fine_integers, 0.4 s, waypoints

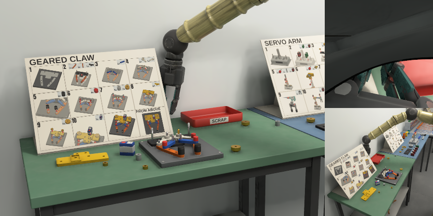R 1019 -316 813, 14 5 -99, -89 -44 -15, 22. Base. Camera 55 869 1188, 62 -74 -24, -77 -63 -4
101894,-31602,81255,-25667,15924,-1412,2213,0,0,0

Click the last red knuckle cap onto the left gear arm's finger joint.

101920,-31646,79028,-25670,15915,-1405,2211,-4,2,-2
